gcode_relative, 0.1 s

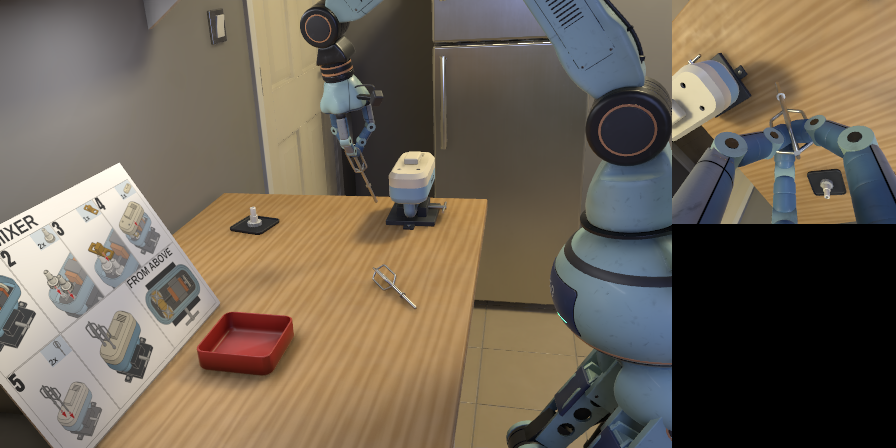R 413 -204 212, -16 -13 -98, 94 27 -19, 0, tips 0 1 144, 8 5 142, -8 5 142. Base. Camera 327 1018 550, 10 -92 -37, -99 -8 -7

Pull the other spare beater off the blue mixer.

G91 G1 X8.5 Y11.7 Z-11.7 A-0.5 B2.6 C2.5 S18.8
